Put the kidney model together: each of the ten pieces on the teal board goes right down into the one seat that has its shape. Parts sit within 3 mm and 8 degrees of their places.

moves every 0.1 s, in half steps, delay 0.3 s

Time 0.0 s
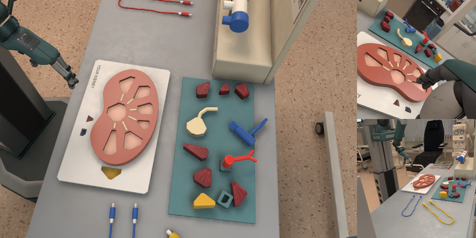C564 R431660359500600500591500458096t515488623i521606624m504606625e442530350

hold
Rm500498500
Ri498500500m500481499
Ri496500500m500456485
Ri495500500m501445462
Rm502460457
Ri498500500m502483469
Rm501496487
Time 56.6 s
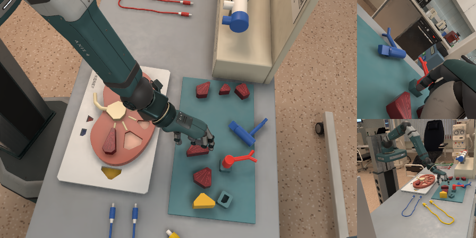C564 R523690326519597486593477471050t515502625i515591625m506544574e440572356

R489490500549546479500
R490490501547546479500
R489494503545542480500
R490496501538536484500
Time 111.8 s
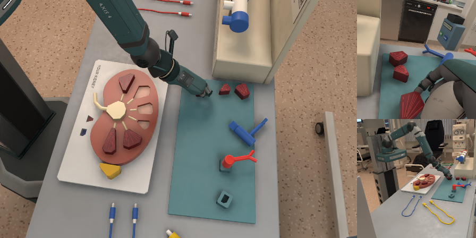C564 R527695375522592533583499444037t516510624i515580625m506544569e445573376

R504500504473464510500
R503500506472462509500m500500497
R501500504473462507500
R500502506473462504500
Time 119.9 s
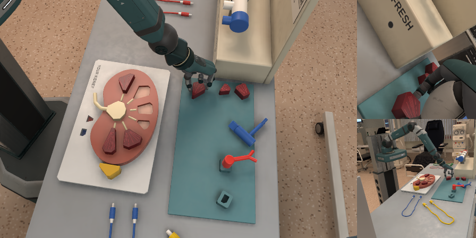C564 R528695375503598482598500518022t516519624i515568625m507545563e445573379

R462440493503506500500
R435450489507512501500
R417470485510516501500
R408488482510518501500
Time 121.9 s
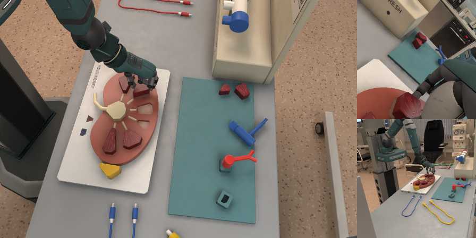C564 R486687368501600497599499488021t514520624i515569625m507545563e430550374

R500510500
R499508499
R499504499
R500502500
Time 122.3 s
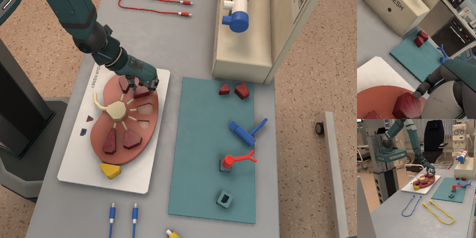C564 R486689368501600497599499488021t514520625i515568625m507545563e432552374

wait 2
R500502500t501506499i500494499
Rt500502500i500498500
R500500500t500499500i500501500
R500496500t500497500i500503500
R499480499t500495500i500505500
R499466499t500492500i500510500m500499505
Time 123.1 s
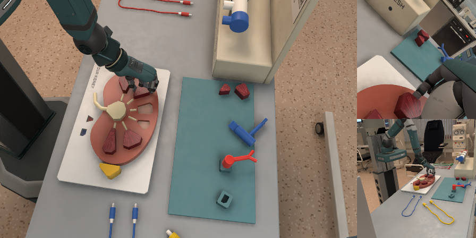C564 R486690368501600497599499488022t514520625i515569626m507545563e433553374

R499472499t501497500m500499506
R500490500i500505500m500500506
Rm500500506
Rm500500505
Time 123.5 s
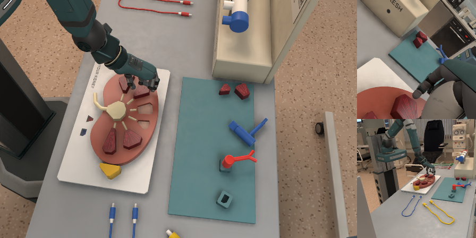C564 R486687368501600497599499488030t514514625i515575626m507544564e430550374

R504498501t500506500i500495500m500500504
R530496501497496500500
R559494503494490500500i500495500
R585496505492486500500t500503499i500496499
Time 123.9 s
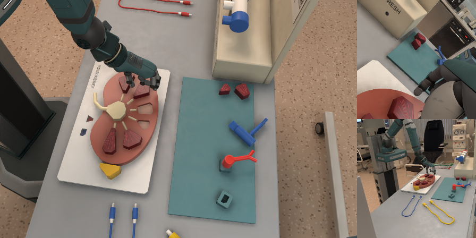C564 R486685368501600497599499488033t515514625i515580626m507544572e429549374

R598498507492484500500t501507499i501492499m500500497
R603498507490482499500t500501500i500499500m500499500
R605498505490482499500i500502500m500500501
R603500507490482499500
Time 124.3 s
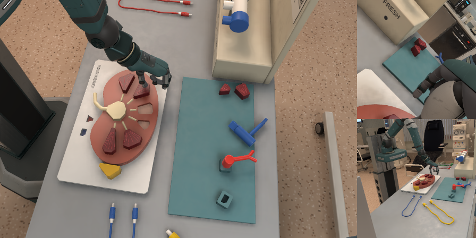C564 R496685369501600494600499494024t515519624i515574625m507544574e431552375

R603500507490484499500
R605500508490484499500t500499500
R605500508490484499500
R605500508489484497500
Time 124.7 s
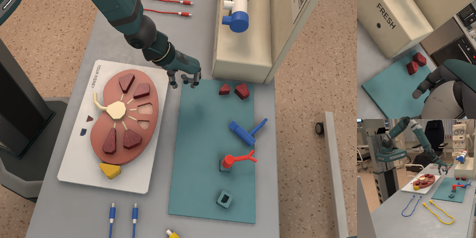C564 R521685370502599486600499508022t515521624i515573625m507544574e440563377

R603500507490484496500
R599500505492486497500
R591500505492488497500
R576500505492490497500
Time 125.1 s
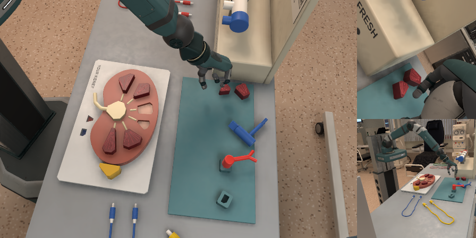C564 R540684371504598480598500518023t515520624i515574625m507544574e445573378

R557500506494492497500
R531500503
R511500500499498499500
hold
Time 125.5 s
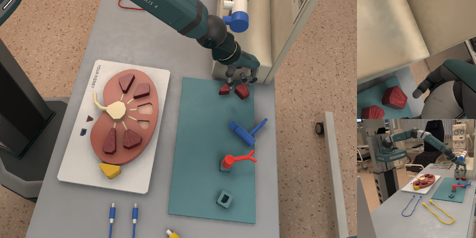C564 R559684372507596474596501527023t515520624i515574625m507544574e451590379

hold
R500518500501502499500
R500534500
R500540500
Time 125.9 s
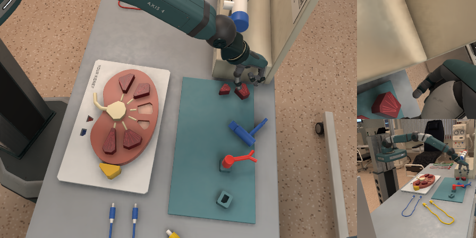C564 R563684372508596473596501529023t515520624i515574625m507544574e452596379

R500534500
R500530500
R500524500
R500516500501502501500
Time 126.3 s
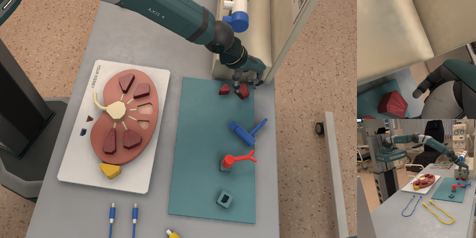C564 R563690372508596474596500528023t515520624i515574625m507544574e452600379

hold
R500500500500500500500
R500498500
hold
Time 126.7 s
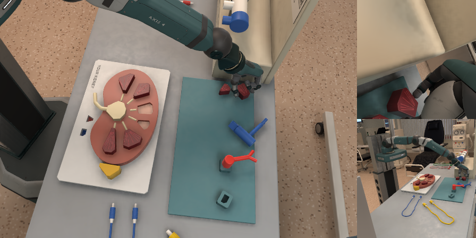C564 R563695372507596474596500528023t515520624i515574625m507544574e453606379

Rt500505500i500496500
hold
Rt500505500
Rt500504500i500496500
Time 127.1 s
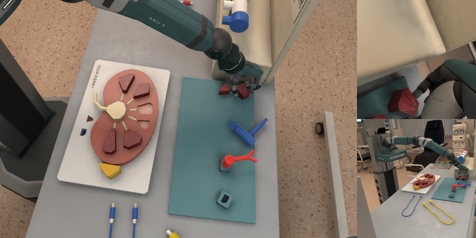C564 R563695372507596474596500528023t515520624i515574625m507544574e453605379

Rt500504500
Rt500504500i500496500
Rt500502499i500498499m500500499
Rt500503499i500497499m500500497
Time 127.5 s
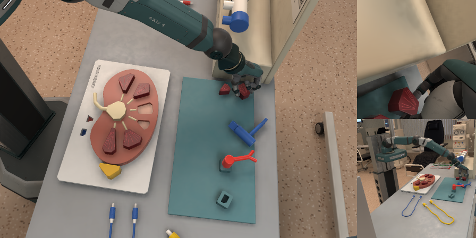C564 R563695372507596474596500528016t515526624i515570625m507544574e453605379

R499500499501502499500t500505499i500495499
R497500492508512500500m500500497
R496500484517524503500m500500497
R493502479524532504500t500505499i501495499m500500497
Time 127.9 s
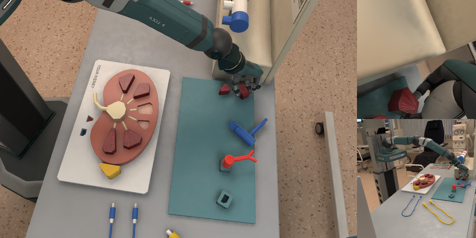C564 R563695372507596474596500528014t515527624i515569625m507544573e453605379

R493502476527538504500m500500497
R493502476527540501500
R493502479527540499500
R494502483527540499500
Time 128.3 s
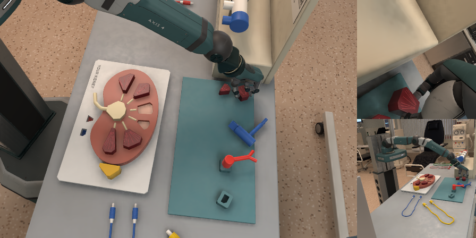C564 R561695370502599486599499510013t515527624i515568625m507544569e452605377

R496502487527540496500
R496502490527538493500
R496502493525538491500
R497502494523532491500
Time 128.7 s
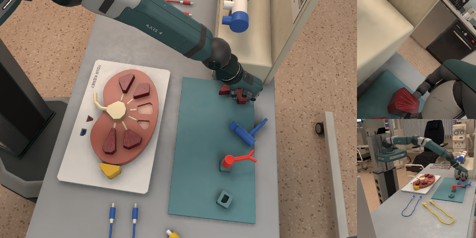C564 R560695367501600505598500481013t515528624i515568625m507544567e452603374

R497502497518526493500
R499502499510514496500
R499502499504506499500
hold
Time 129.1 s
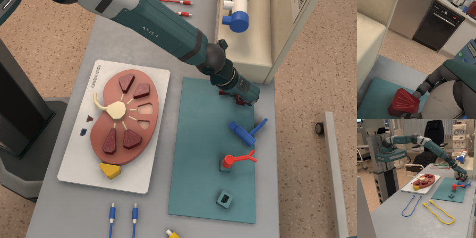C564 R560696366509597520592500460013t515528624i515568625m507544567e452601373

R500500500
hold
hold
Rt500502500i500498500
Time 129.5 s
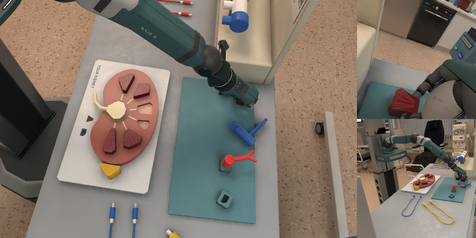C564 R560696366513596524589500454013t515528624i515568625m507544567e452600373

R500498500t501500500i500499500
Rt500498500i500502500
R500496500t500496500i500504500
R500490500t500489500i500510500m500500502
R500484500497496500500i500508500m500499504
R503484506487482501500m500499505
R506484511475468503500m500500504
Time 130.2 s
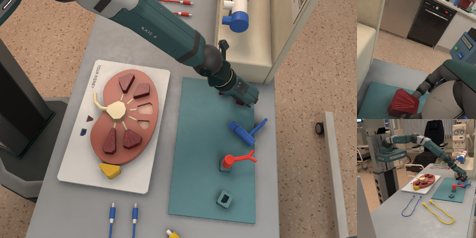C564 R560695366513596524589500454016t515525624i515570625m507544567e452599373

R506482517463452506500m499500503
R507480518456442507500
R506480520455440506500
R506482520456442504500
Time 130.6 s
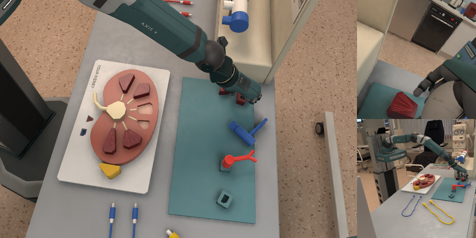C564 R560692367509598517593497465029t515516624i515578625m507543572e452598374

R504484518463450503500
R503490514472462503500
R501494507483478503500
hold
